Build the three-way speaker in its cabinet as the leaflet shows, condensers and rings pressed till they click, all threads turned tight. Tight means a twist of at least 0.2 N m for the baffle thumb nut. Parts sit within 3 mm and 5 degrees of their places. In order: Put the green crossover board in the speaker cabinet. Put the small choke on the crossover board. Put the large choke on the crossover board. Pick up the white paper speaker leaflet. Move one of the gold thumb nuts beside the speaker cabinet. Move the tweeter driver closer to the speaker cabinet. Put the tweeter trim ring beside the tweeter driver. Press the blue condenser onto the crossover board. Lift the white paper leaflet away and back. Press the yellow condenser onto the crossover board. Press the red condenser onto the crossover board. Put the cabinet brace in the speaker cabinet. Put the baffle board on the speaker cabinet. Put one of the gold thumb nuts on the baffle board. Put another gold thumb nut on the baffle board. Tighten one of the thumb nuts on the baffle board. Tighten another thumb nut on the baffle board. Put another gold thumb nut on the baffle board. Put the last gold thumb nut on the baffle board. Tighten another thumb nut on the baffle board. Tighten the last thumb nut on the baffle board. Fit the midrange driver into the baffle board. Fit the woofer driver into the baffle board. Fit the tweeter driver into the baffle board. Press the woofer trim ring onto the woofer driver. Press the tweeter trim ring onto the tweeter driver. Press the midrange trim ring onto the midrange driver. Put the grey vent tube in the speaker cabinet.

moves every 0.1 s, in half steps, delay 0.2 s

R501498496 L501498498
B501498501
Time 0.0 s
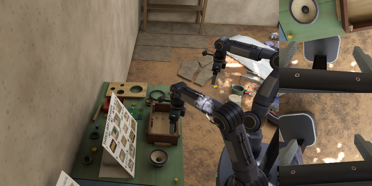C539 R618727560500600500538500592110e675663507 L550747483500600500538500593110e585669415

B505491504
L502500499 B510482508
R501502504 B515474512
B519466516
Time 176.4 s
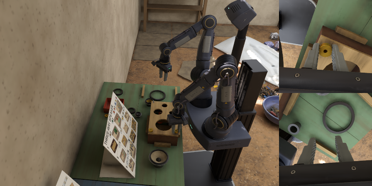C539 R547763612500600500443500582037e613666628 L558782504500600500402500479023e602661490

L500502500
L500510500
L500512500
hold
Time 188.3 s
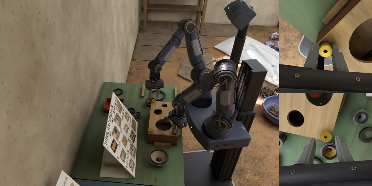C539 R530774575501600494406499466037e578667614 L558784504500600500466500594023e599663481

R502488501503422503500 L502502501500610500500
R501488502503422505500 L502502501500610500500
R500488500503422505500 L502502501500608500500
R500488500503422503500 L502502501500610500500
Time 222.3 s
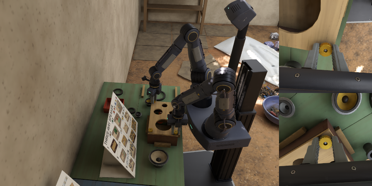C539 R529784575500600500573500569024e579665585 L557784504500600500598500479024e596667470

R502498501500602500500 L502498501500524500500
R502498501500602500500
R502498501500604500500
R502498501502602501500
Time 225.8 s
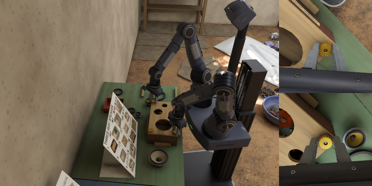C539 R529784575500600500422500562032e574667603 L557784504500600500553500415024e595668467

R502500501500396500500
R502498501500394500500
R502498501500398500500e494504515
R502498501500396500500
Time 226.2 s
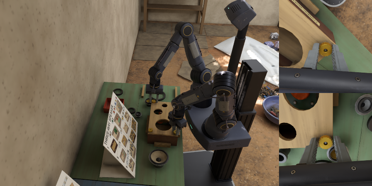C539 R529784575500600500401500490032e572668608 L557784504500600500553500415024e595668467

R502500501500396500500
R502500501500398500500
R502498501500396500500
R502498501500398500500
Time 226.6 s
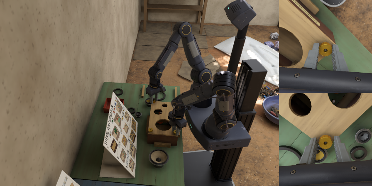C539 R529784575500600500437500422032e571670612 L557784504500600500553500415024e595668467

R502498501500404500500
R502500501500438500500
hold
R502498499500498500500
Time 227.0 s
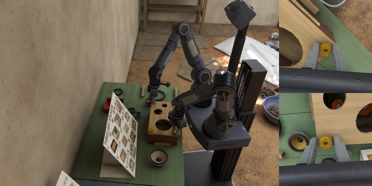C539 R529784575500600500504500400032e569671616 L557784504500600500553500415024e595668467

hold
R502498501500500500468 L502498501500502500540
L502498501500502500540
L502498501500500500540
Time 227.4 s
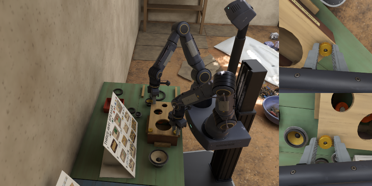C539 R529784575500600500508500400032e569671615 L557784504500600500553500415024e595668467

L502498501500500500540
L502500501500500500540
L502500501500500500540
L502500501500500500540
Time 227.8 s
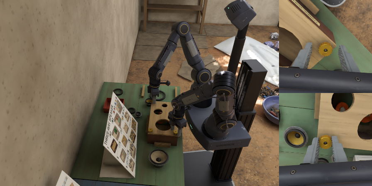C539 R529784575500600500508500400024e569671616 L557784504501600500552500415064e595668467

hold
hold
hold
R502500501499508502500 L501496498
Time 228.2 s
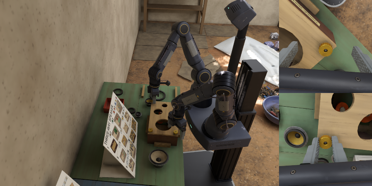C539 R529784575500600500508500400024e569671616 L557784504501600500552500415109e595668467

R502500501499544502500 L493478488500488500500
R502500501500584500500 L484464475500470500500
R502500501500604500500 L470470459499450502500
R502500501500606500500 L459486445499434502500
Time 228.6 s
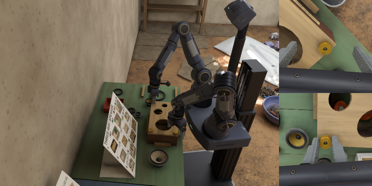C539 R529784575500600500485500401024e570670614 L556781502501600500558500419109e599667466

R502500501500606500500 L457496438500426500500
R502500501500606500500 L457500438500424500500
R502500501500608500500e510490472 L455502436498422499500
R502500501500608500500 L455502438498424499500
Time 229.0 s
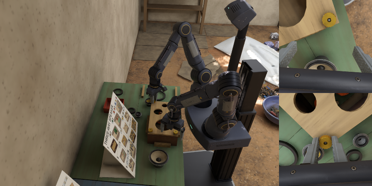C539 R529784575500600500419500442024e571669610 L547779490500600501590500456109e599668465

R502500501500608500500 L455502438500424500500
R502500501500604500500 L457500438499428502500
R502500501500606500500 L460500441498432501500
R502500501500608500500 L466502451498440501500
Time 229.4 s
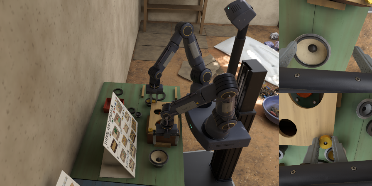C539 R529784575500600500402500518024e573667604 L537779476500600501599500513109e595670463

R502500501500608500500 L481500472500464500500
R502500501500608500500 L494498490
R502500501500606500500
R502500501500604500500
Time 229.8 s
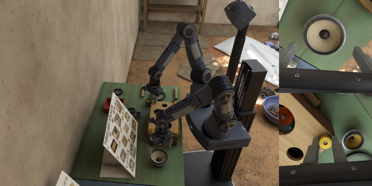C539 R529784575500600500446500584024e575666598 L531780468500600500589500547109e591671463

R502498501500608500500e511496460
R502498501500606500500
R502498501500608500500
R502500501502606501500
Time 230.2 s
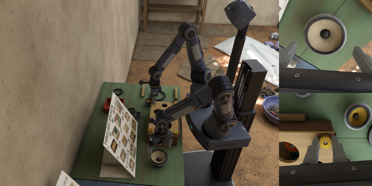C539 R529784575500600500523500597024e577665591 L531780468500600500589500546109e591671463

R502500499502608501500
R502498499500600500500
R502498501499566502500
hold
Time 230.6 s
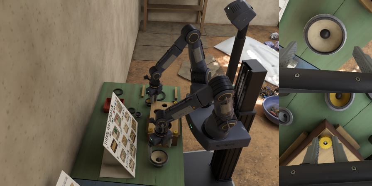C539 R529784575500600501585499552025e580665582 L531780468500600500589500546109e591671463

R501500502500504500500
hold
hold
hold
hold
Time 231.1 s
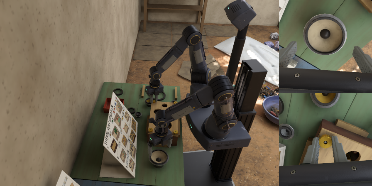C539 R529784575500600500594500535023e580665581 L531780468500600500589500546109e591671463

L501498502
hold
hold
L501498502
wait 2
R501500502500530500500
R501500502500558500500
R502500501500570500500
R502500501500568500500
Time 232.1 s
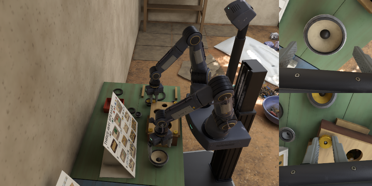C539 R529784575500600500599500516024e580666578 L531779468500600500589500546109e591671463

R502500501500542500500
R502500501499514502500
hold
R503498503500502500500
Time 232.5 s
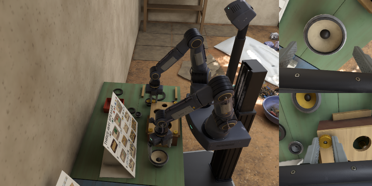C539 R529784575500600500599500484023e581667574 L531779468500600500589500546109e591671463

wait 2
R503498503500500500540
R503498503500500500540
R503498503500500500540
R504498501500500500540
R502500501500500500528
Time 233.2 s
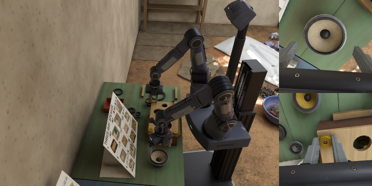C539 R529784575500600500599500484032e582666574 L531779468500600500589500546109e591671463

hold
hold
hold
R501496504500498500500
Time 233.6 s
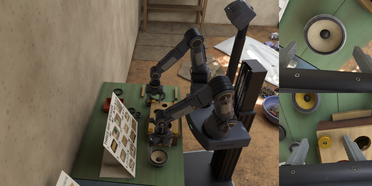C539 R529784575500600500599500484067e582666574 L531779468500600500589500546109e591671463

R497484520500486500500
R489476539500468500500
R483492562500446500500
R481514578500428500500
R481526576500428500500
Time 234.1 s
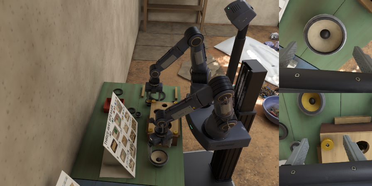C539 R528781581500600500600500501067e580665582 L531779468500600500589500546109e591671463

R484524564499438502500
R492512537500464500500
R499502512500488500500
hold
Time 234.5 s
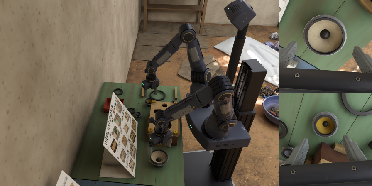C539 R524786595500600500588500547067e573667593 L531779468500600500589500546109e591671463

hold
R500524500
R500548500
R500554500
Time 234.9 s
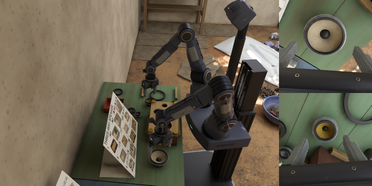C539 R523786596500600500587500549067e572667592 L531779468500600500589500546109e591671463

R502546501
R504534501
R502520501
hold
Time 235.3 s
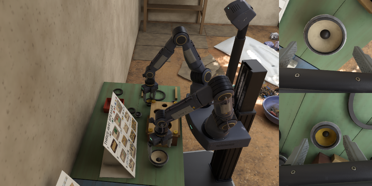C539 R523798596500600500587500549067e563672591 L531779468500600500589500546109e591671463

R502502501
hold
hold
R502498501500500500460
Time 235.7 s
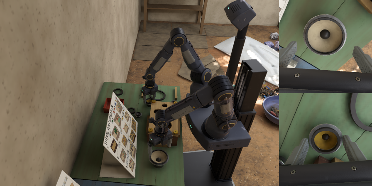C539 R523800596500600500587500549067e562673591 L531779468500600500589500546109e591671463

R502498501500500500460
R499498502500500500460
R499498502500500500460
R502498501500500500490
R502498501500500500490
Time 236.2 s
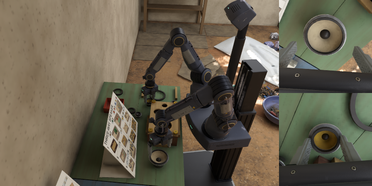C539 R523799596500600500587500549055e562673591 L531779468500600500589500546109e591671463

R502494501500500500490
R502466501
R502432499499498502500
R504404495499494502500
R507394489500488500500
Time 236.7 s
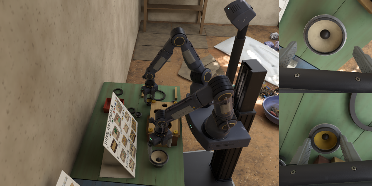C539 R523795596500600500587500549055e568669592 L531780468500600500589500546109e591671463

R511402468501476498500
R516412442500466500500
R525434418500460500500
R529456404500458500500
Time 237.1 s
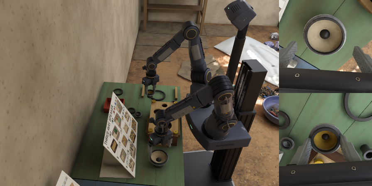C539 R525774591500600500580500561055e585662597 L531779468500600500589500546109e591671463

R531474396500458500500e516494473
R531482394500458500500e510498463
R531494396500458500500 L502500501
R530510400500460500500
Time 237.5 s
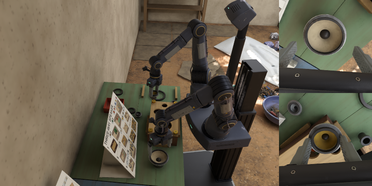C539 R530765570500600500557500582055e590661593 L531779468500600500589500546109e591671463

R520536435498472499500
R509552474498484499500
R504538495498492499500
hold
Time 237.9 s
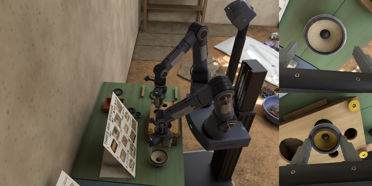C539 R535770552500600500535500594055e587663583 L531780468500600500589500546109e591671463

hold
hold
hold
hold
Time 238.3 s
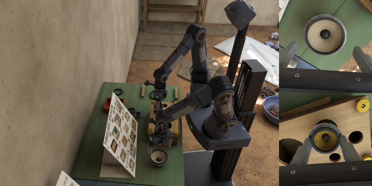C539 R535773552500600500533500595055e586663583 L531780468500600500589500546109e591671463

R501502504 L502522501
R502508507 L502546501
R503516505 L502554501
R501522502 L502550501
R502524501 L502534501499498502500
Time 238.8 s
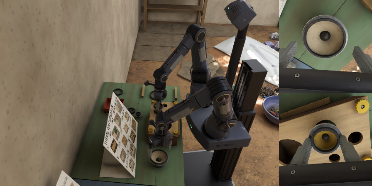C539 R535775552500600500533500595055e585663582 L531786468500600500589500546109e586674462

R502524501 L501520502
R502524501 L501508502
R501524502
R503520503
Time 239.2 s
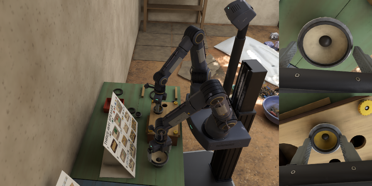C539 R535780552500600500533500594055e582665579 L531793468500600500588500547109e582676462

R502514501
hold
L501500502
hold
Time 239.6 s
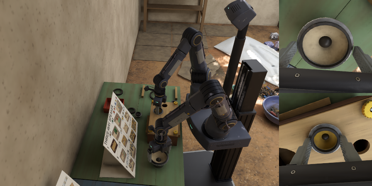C539 R535784552500600500533500595055e580666578 L531793468500600500588500547109e582676462

hold
R502504501500500500510 L502498501500500500460
R502504501500500500509 L502498501500500500460
L500498500500500500460
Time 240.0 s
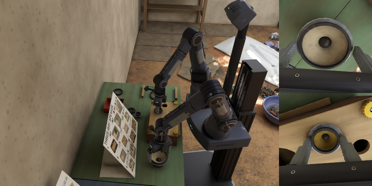C539 R535784552500600500533500595055e580666578 L531794468500600500588500547109e582676462

hold
L503498503500500500460
L503498503500500500490
R499498502 L501494502500500500490
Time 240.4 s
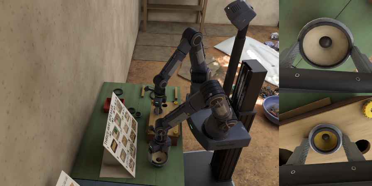C539 R535784552500600500533500595064e580666577 L531794468500600500588500547099e582676462

R490482506500502500500 L501470502500500500490
R476468512 L501440502
R452474522499504502500 L502414509
R427490530499506502500 L505404520
R418502533500506500500 L507414541
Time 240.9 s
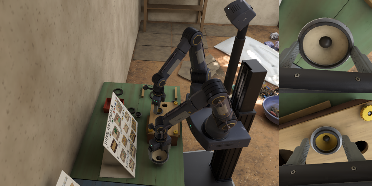C539 R531780554500600500534500594064e579666580 L531786468500600500588500547099e589672463

R414508534500504500500 L511426565499498502500
R420514534500504500500 L517450581500496500500
R425520531500506500500 L520466593500496500500
R449530521 L520478595
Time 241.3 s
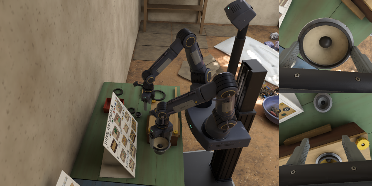C539 R513781561500600500537500593064e567671579 L533769479499600500588501548099e598667467

R470538512499502502500 L520478599500498500500
R490526506 L519480597500496500500
L521482595
L521486595502498501500
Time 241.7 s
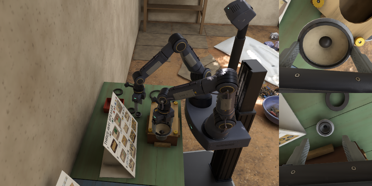C539 R503788565500600500540500592064e559677578 L537764499500600499587501550099e598666471

L519494590502498501500
L512512568500498500500
L508526539500498500500
L505518518
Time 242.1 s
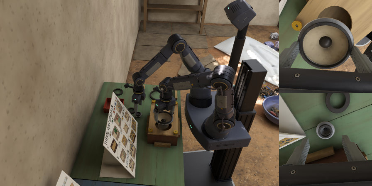C539 R503788565500600500540500592064e559677578 L541763519500600500586500551099e593666477

hold
L502496501
hold
R502502501500500500484
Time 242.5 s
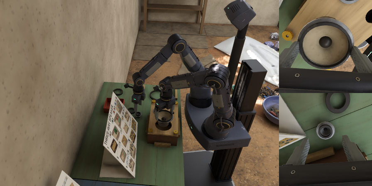C539 R503788565500600500540500592064e560677578 L541767522500600500585500552099e591666478

R502522501 L502498499
R502544501 L504504499
R502552501 L504512499
R502548501 L504520501
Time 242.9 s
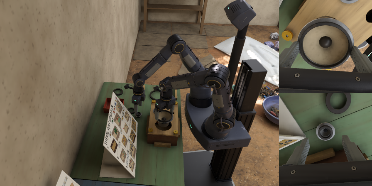C539 R503793565500600500540500592051e557679577 L541768522500600500585500552099e590666478

R502536501 L504522501
R502520501 L502522501
R504510499 L502522499
R502502499 L502522501
